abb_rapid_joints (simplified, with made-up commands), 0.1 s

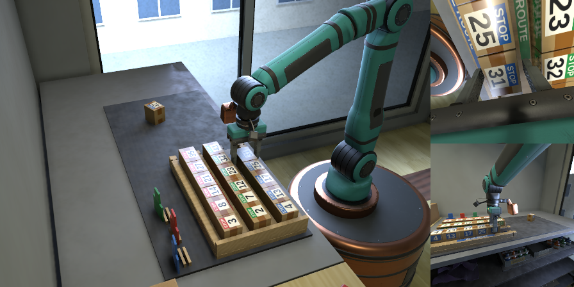R joints -29 -4 115 0 68 99, 529 261 74, 0 0 -100, 95 32 0, 66. Camera 677 1324 852, -4 -83 -56, -100 5 0
MoveAbsJ [-28.5,-3.7,115.2,0.3,68.2,99.4], v10, fine, tool0;
g_MoveTo 66.5;

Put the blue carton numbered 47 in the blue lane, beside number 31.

MoveAbsJ [-28.6,-3.9,114.2,0.3,69.4,99.5], v40, fine, tool0;
